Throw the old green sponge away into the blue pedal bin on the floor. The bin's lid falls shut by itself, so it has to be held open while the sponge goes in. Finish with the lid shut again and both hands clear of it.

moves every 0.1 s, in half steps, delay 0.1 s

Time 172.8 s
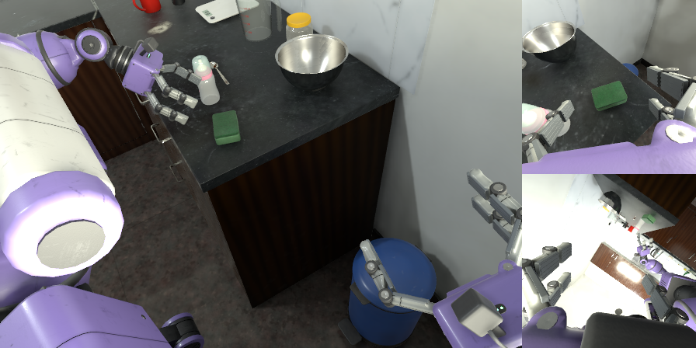C547 R534593315476507597410536475128e501655236 L442629438577563493498491400128e318592407

hold
hold
L513516499
L527536500
L539550500
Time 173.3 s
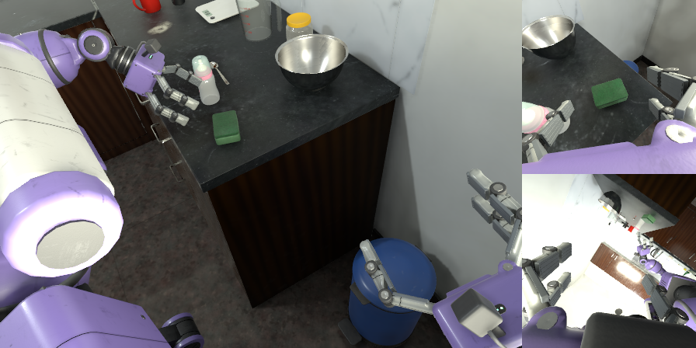C547 R534593315476507597410536475128e501655236 L443631438576564493498491400128e319591408

L543556501
L542556500
L534554500500500500482
L522544501
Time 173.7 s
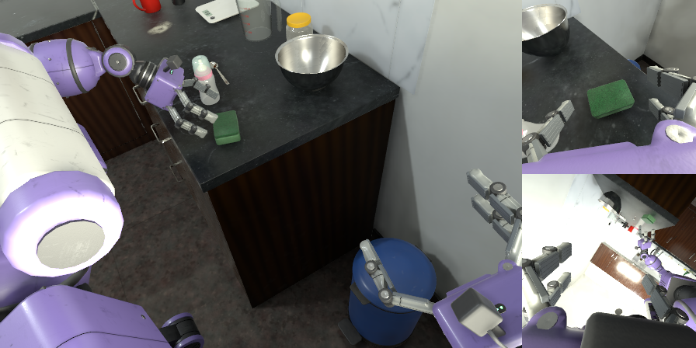C547 R534593315476507597410536475128e501655236 L452643438576564493498491400128e326591416

L510530500
L503514500
hold
L500500500
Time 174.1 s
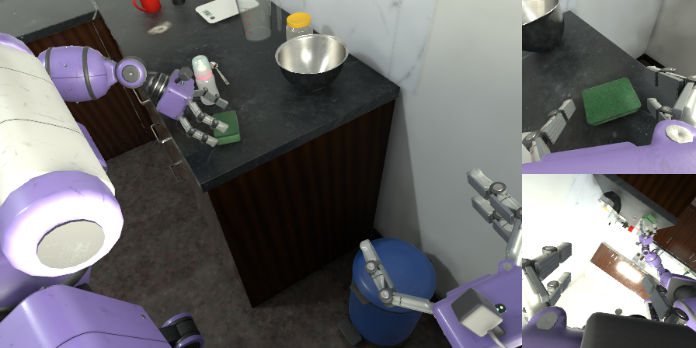C547 R534593315476507597410536475128e501655236 L455650438576564493498491400111e329591419

L500500500502500501460
L500500500502500501460
L501500498500500500463
hold
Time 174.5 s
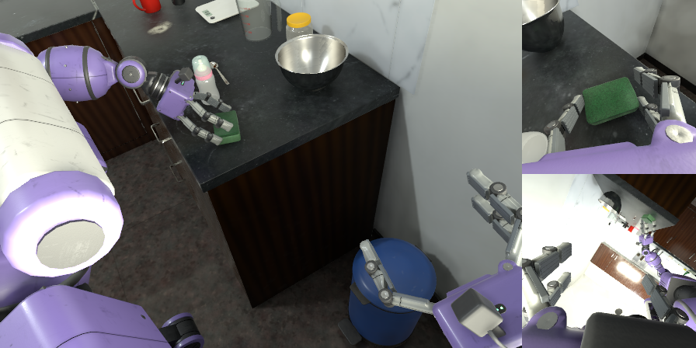C547 R534593315476507597410536475128e501655236 L455650438576565493498492400088e329590419

hold
hold
hold
hold
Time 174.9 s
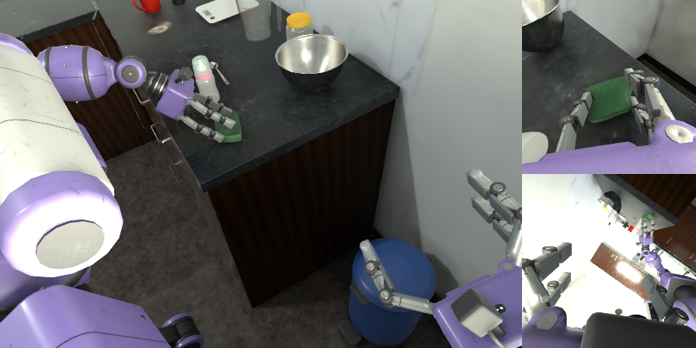C547 R534593315476507597410536475128e501655236 L455649438576565493498492400067e329590419

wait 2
R500516507498502496500 L502496501507506497500
R501534513494502491497 L504488501517510493500e492500494
R501548520492502490500 L506482499527512490500e490502490
R499554522491504489494 L507480497530514489500
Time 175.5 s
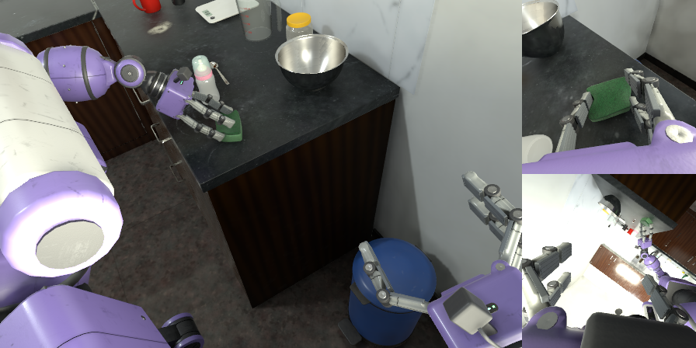C547 R534596316477510597411538475128e499656236 L455648438577563494494498400067e328591419

R499558522490504486500 L508478499532516489500
R499556522490504486494 L512474496534516487500
R501560523490504486500 L515478496532514486500
R502558521490504486497 L517480493532514486500
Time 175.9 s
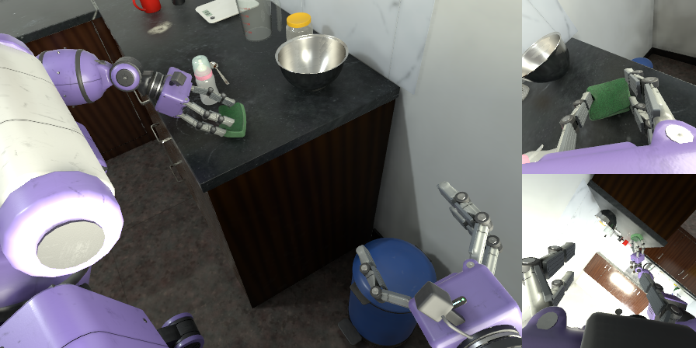C547 R534610322482519596415546475119e494661236 L458643437583556500483526405067e326594416

R501558520489504488500e480516503 L520482492534514487500
R501558520488504486497 L524482490532512486500
R501558520489504485500 L528484488532510486500
R501558520490502486500 L531484487533510484497
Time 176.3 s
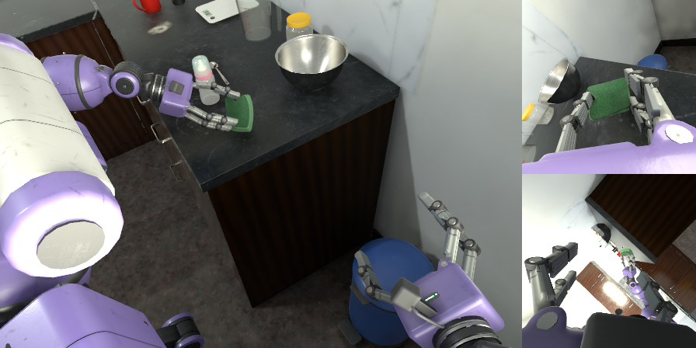C547 R534621326486527595419552473112e491663236 L462639436588548504478547415067e326596416

R501558520490502486497 L536486484533508484496
R502560518490504486494 L540488482533506484509
R500560517490504486500e473516503 L542488478533506484500
R500558517490504486497e475516504 L546488476533504484500
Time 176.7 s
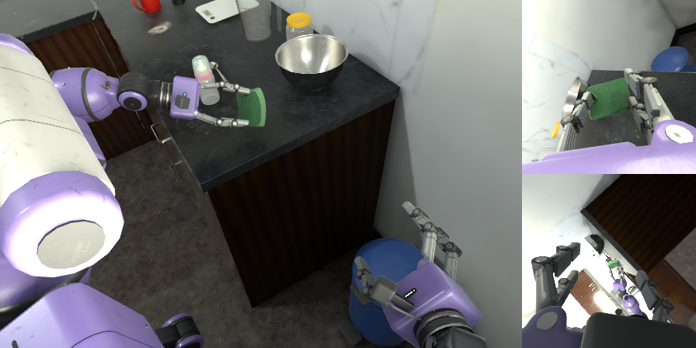C547 R534636331492536593425559471106e485667236 L471636432594533510481572433063e330613416

R502560518489504485500e476514503 L552492471534502483500
R502560518490504483500 L556494466533500481500
R500558517492504484497 L560496459531496480500
R501558516490504486494 L564498450529492479500
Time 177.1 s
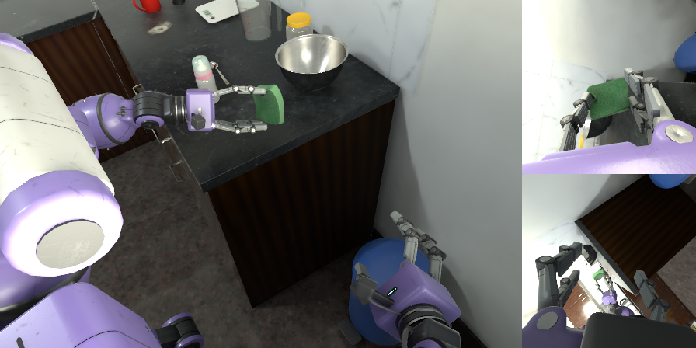C547 R534647334498543590431565468103e481670237 L481634426597520515490587452066e338635412

R501558516490502486500 L567502440525486481500
R501560516490502486497 L566508431520480482500e606644377
R502558514490504486500 L553522425511476488500e597620351
R502554514490504486497 L538538422502474494500e584594322
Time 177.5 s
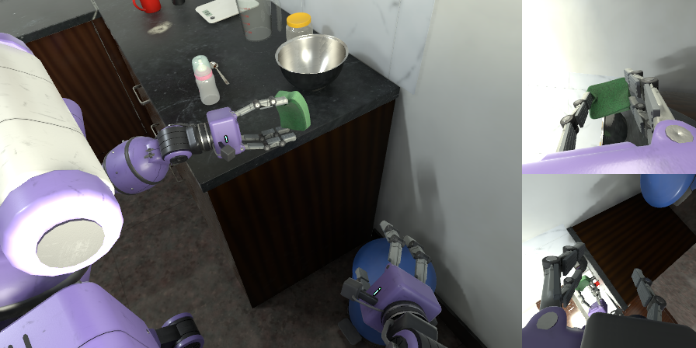C547 R535662338506549587438570464094e475673237 L497635412596500529509595471066e364674383

R500556514490504486500 L525558430492474504500e564560322
R500558514490504486500 L517580441484478516500
R501558516490502483497e474512509 L514598459481484523500
R502560514490502483494e473512510 L516606470482490529500
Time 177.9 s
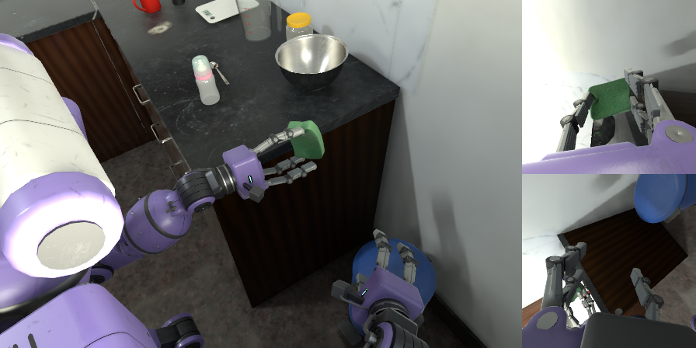C547 R535674342514554583445574461089e470675238 L502650397588508546509594466066e375683350

R502560514490504486500e473512510 L521608481483496532500
R501560513490504486500e474510509 L526608487484498530500
R500560514490502483497e476510510 L530608492485502528500
R502560514490502483494e475510512 L532606493487502530500
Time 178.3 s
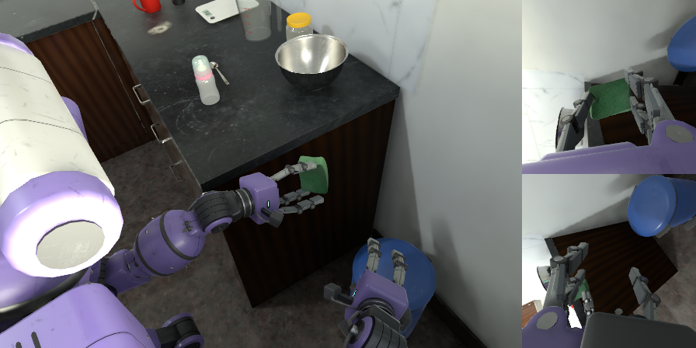C547 R535686344521558579452576457085e465677240 L506670393583530547492590456066e379683346

R501560513490504486500 L534604497489504529500
R501558513490504486497 L538602498490506528500e545506527
R502552511490502486500 L534592500490506525500e541504532
R501542508492502487500 L529574501491504520500e538502526
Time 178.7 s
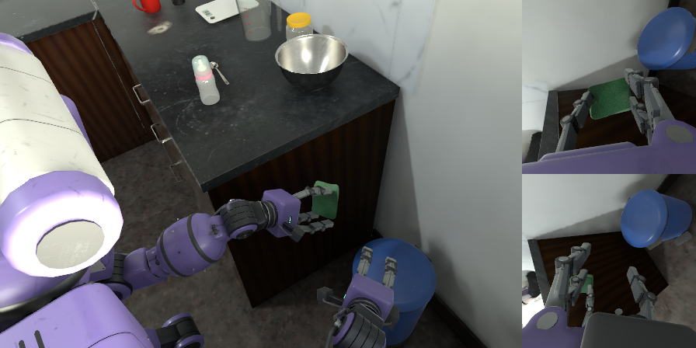C547 R536700348530561573462578451076e459680243 L515696392575553541471581449066e390684351

R500526503 L517542500495504511500
R499510502 L504516501498502506500
hold
L500498500500500500500
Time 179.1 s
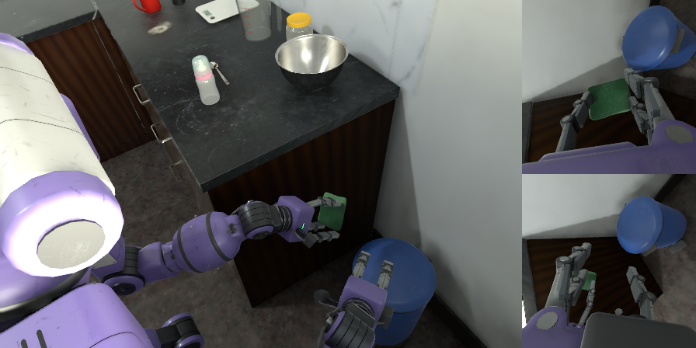C547 R536705349533561572465579449076e458680244 L518704393571559538464577447066e393684353

hold
hold
Re500506500 Le501506498
R500498500e502512501 L500498500e503512500
Re504518501 Le504518501
